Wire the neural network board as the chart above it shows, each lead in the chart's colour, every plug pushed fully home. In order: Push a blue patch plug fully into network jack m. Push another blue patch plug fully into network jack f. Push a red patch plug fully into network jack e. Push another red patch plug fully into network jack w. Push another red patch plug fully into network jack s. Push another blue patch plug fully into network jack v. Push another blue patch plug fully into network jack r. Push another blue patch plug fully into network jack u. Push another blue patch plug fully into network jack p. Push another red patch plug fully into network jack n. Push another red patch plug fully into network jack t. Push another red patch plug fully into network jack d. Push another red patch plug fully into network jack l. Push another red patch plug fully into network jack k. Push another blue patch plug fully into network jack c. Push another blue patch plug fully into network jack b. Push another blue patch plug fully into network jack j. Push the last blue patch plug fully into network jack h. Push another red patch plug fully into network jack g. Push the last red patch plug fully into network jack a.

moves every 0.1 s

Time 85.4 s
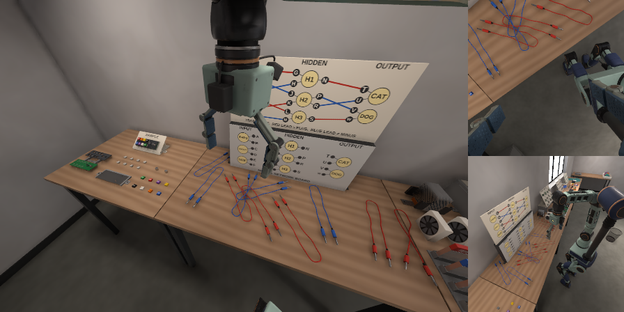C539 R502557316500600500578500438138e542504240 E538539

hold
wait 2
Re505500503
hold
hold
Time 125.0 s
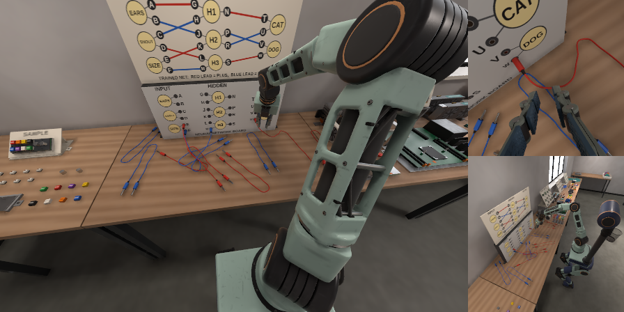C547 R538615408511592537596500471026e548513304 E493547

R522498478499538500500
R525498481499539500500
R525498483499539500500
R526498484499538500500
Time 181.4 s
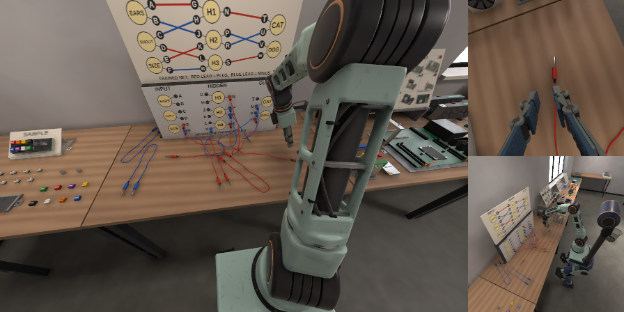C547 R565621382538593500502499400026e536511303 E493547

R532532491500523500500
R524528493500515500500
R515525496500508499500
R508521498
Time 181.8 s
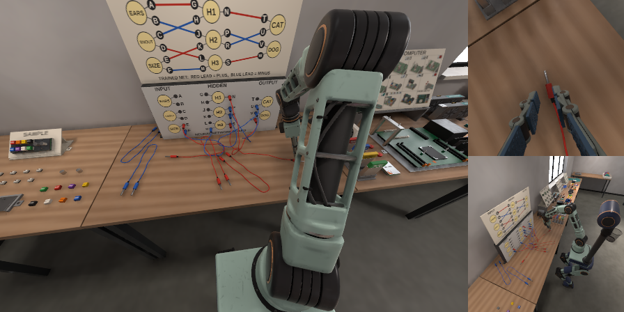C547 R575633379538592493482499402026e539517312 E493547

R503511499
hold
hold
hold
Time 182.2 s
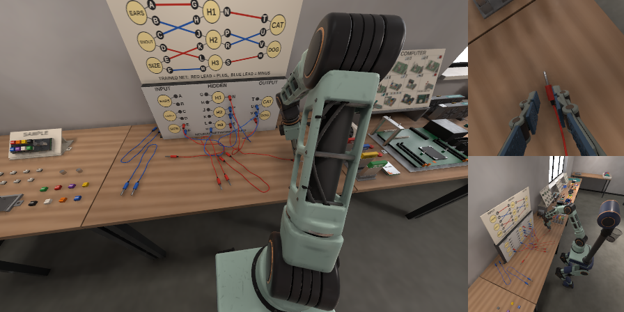C547 R575635379538592493483500402026e539518314 E493547

R498506498
R497512496
R498515497501499500500e504503504
R499515498e504504505
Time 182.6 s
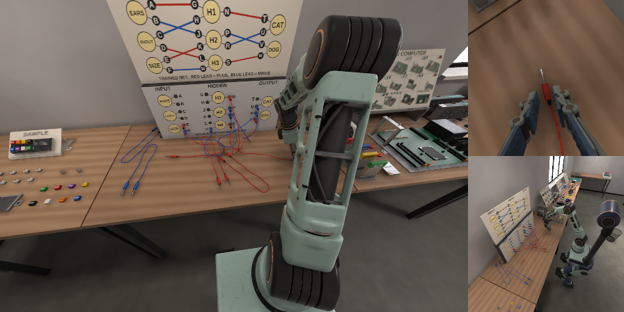C547 R574640378538592494484500401026e540519315 E493547

R500512499
R499508500500500501474
hold
R500501500500500500500
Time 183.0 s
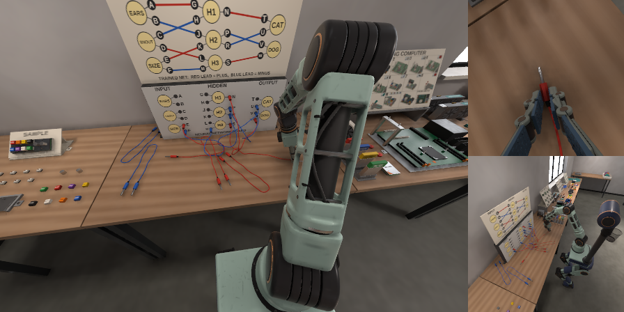C547 R574643378537593494484500401013e540520316 E493547

R500500500
hold
hold
R500498500
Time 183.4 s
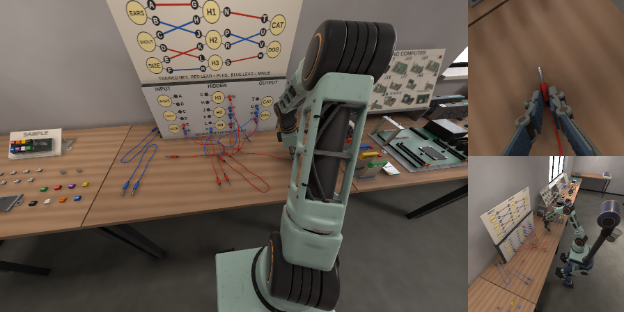C547 R574643378537593494484500401013e540520316 E493547

R499488500
R498476502500498500500
R495464506500488500500
R491457509500477500500
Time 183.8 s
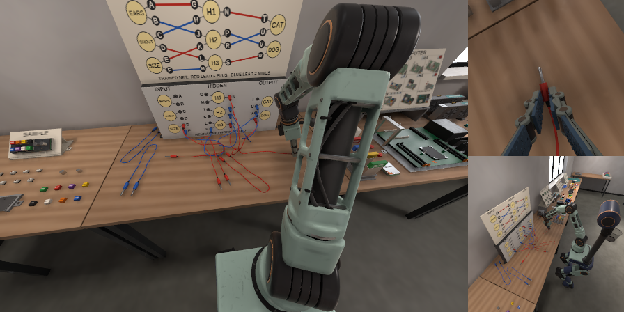C547 R572631379538593499496500400013e539516310 E493547

R486456513500468500500
R481459517500462500500
R476464520499460500500
R472465522500459500500
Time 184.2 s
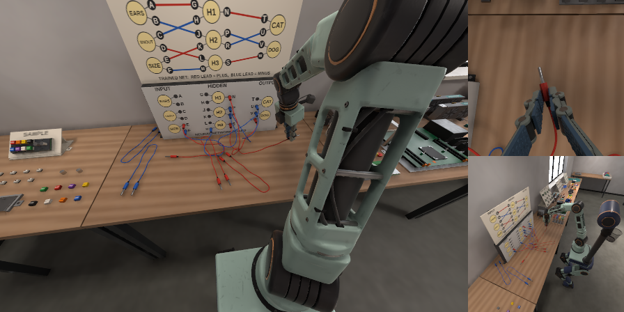C547 R563613387532593519551500414013e538508297 E493547

R470468522500460501500
R467468522500459501500
R467471522500459501500
R466473523500459500500
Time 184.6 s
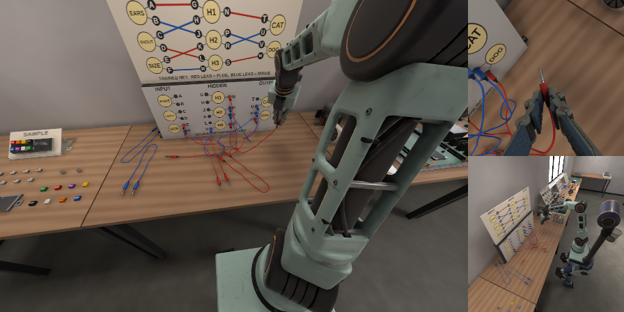C547 R549600397514593534592500461013e539506290 E493547

R466475527500459500500e514504507
R468479529500461500500
R474486531500470501500
R479493530500482501500
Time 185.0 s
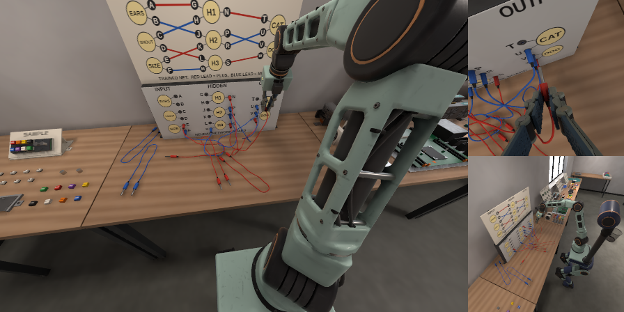C547 R536591410496593535600500510013e545509297 E493547

R486499526500491500500
R493503520
R497503511
hold
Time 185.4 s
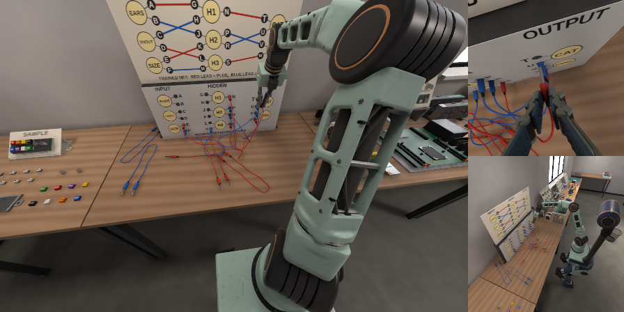C547 R533592417495593535599500515013e546514306 E493547

hold
hold
hold
hold
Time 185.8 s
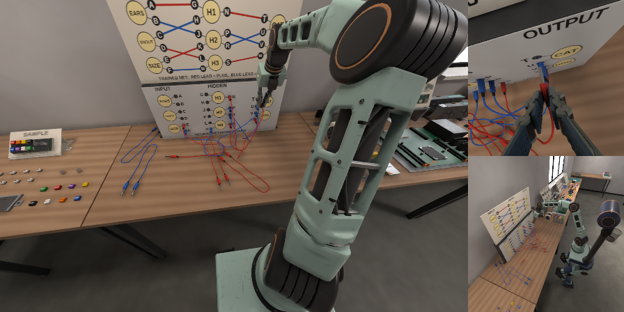C547 R533592417495593535599500515013e546514305 E493547

hold
R500501505501499500500
R500501510501498500500
R499501511
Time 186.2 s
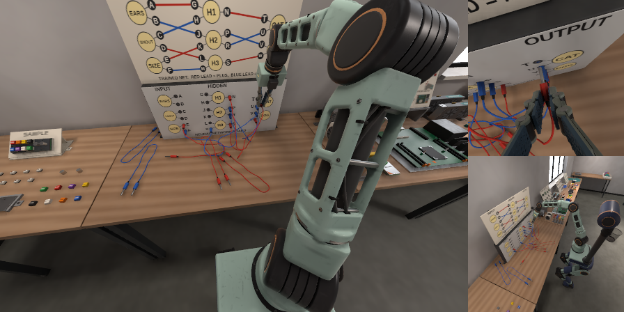C547 R533593420494593536599500516013e547515307 E493547

R498500509
R498500508
R499500509
R499500511501500500500
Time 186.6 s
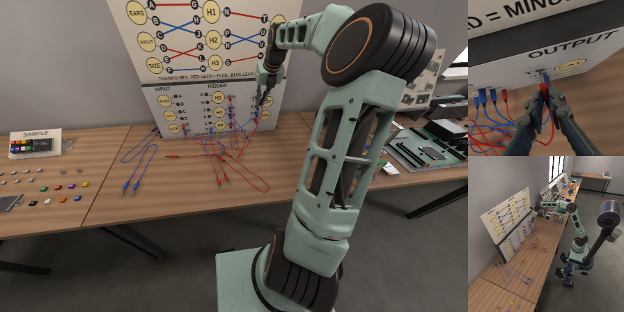C547 R532593424494593536599500516013e547517311 E493547

R499500512502500500500
R499500512503500501500
R498500513
R498499513
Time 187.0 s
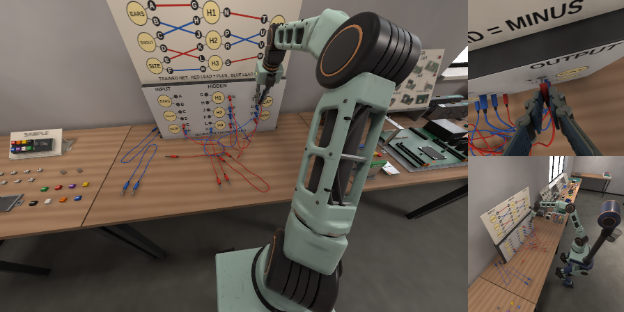C547 R532593427494593537599500516013e547519315 E493547

R498499516
R498499514
R498499511
R499499508502500500500
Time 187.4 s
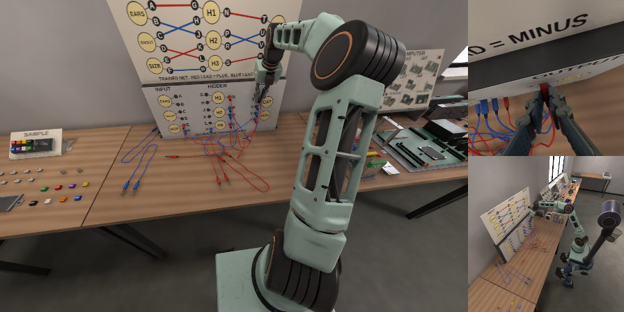C547 R531593430494593536599500516013e546522318 E493547

R499499504501500500513
R500499502
R500500501501499500500
R500500498
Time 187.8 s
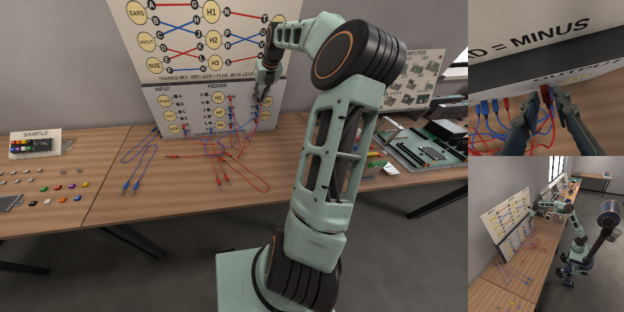C547 R531593429494593536599500517026e546521317 E493547

R500500499500500500500
hold
hold
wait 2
R501490493
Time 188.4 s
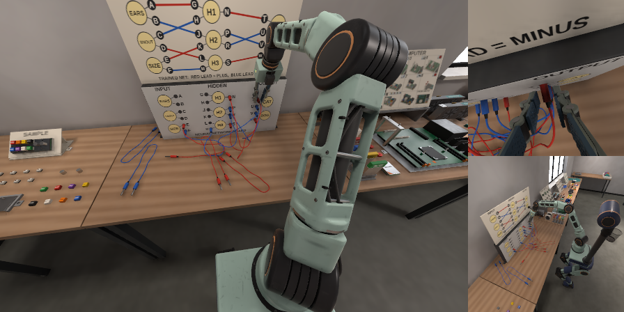C547 R531593429494593536599500517026e546521317 E493547

R502479485
R503471474
R505471466
R506476460
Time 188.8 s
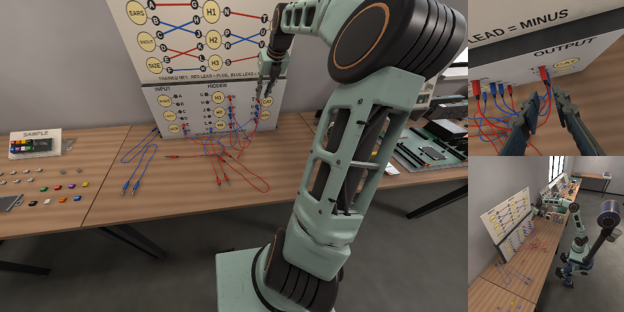C547 R533580417494593537599500517026e546514305 E493547

R506484458
R505491464
R504495473
R502498485
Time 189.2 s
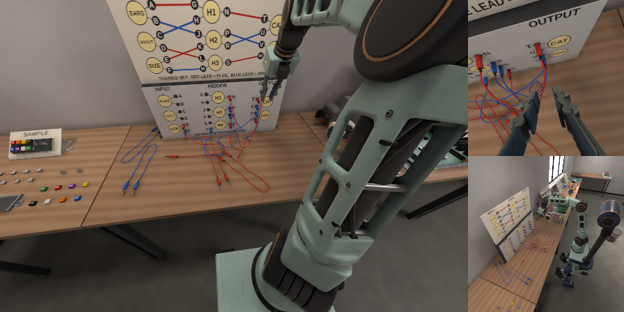C547 R535576403494593537599500517026e542506289 E493547

hold
hold
R500500500
hold
hold
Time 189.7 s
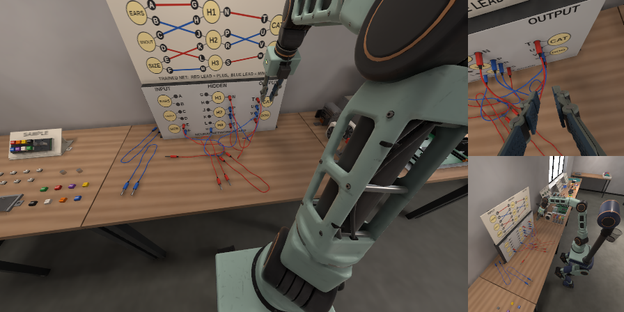C547 R535576402494593536599500517026e542506289 E493547

B500501500
B500503500
B499507500
B499512500
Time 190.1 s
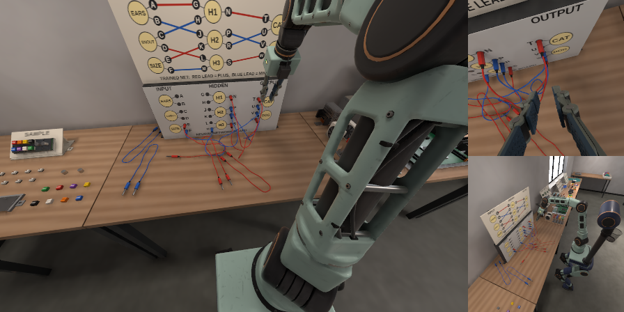C547 R535576402494593536599500517026e542506289 E493547

B499515500
B499518500
B499522500
B498525499
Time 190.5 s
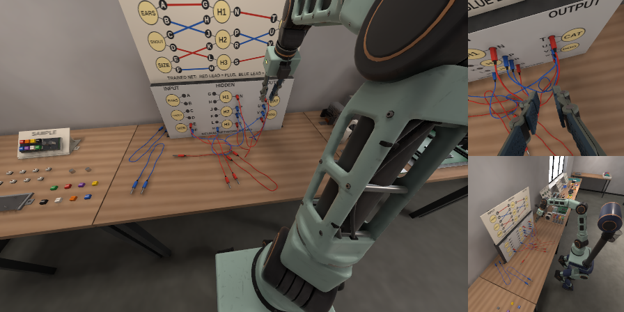C547 R535576402494593536599500517026e543506289 E493547

B498527499
B498530500
B498533500
B498534500
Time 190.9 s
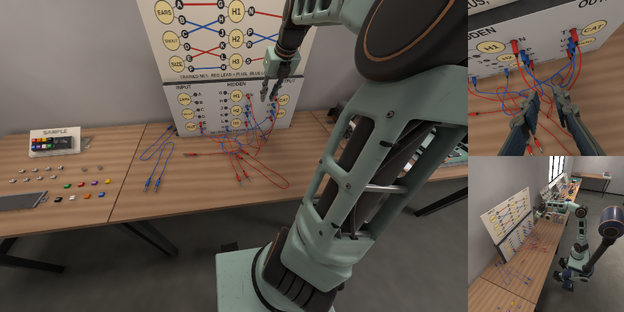C547 R535576402494593536599500517026e544506289 E493547

B498535500
B498536499
B497537499
B497538500
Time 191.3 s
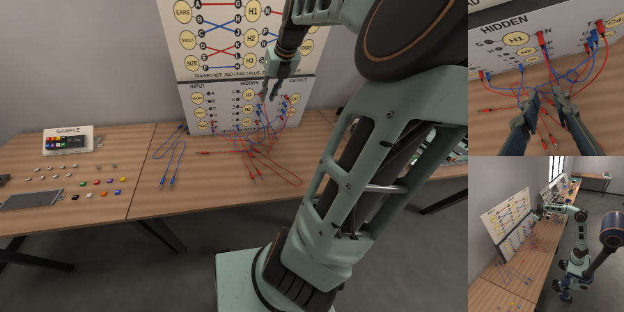C547 R535576402494593536599500517026e542506289 E493547

B497538500
B498537500
B498537499
B498535499
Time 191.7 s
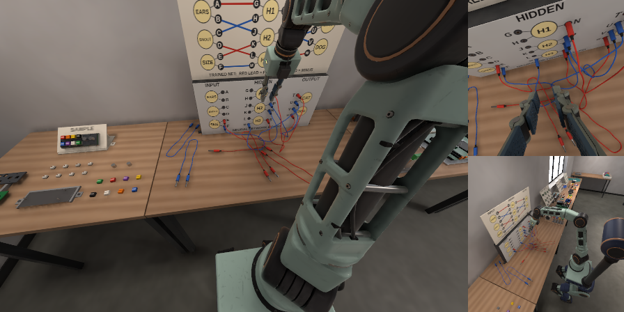C547 R535576402494593536599500517026e544506289 E493547

B498534500
B498532500
B498529500
B498527500
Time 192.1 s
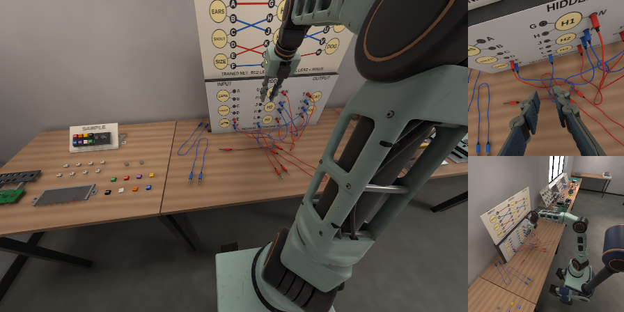C547 R535576402494593536599500517026e542506289 E493547

B498524500
B498521499
B499517499
B499513500
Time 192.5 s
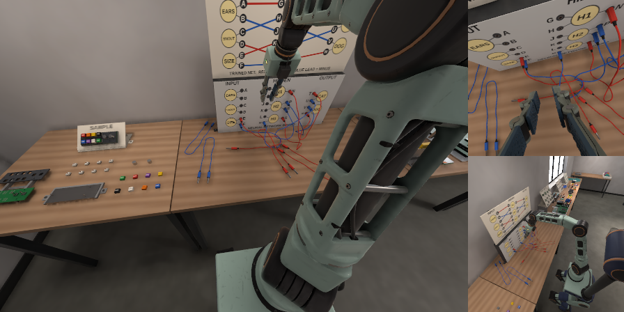C547 R535576402494593536599500517026e543506289 E493547

B499510500
B500507500
hold
hold
